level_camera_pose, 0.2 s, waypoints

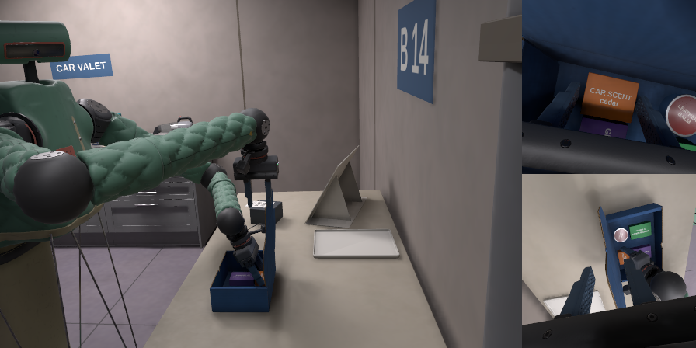R -28 360 1092, 2 99 14, -99 0 12, 38. L -41 673 1277, 42 91 -5, -11 0 -99, 72. Base. Camera 1497, -2 25 97, 100 7 0
R493590523502599514401500512038 L490668569542591495489500401072 B500500500

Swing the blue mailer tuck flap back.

R495591532501599514401500511038 L489657570 B500500501
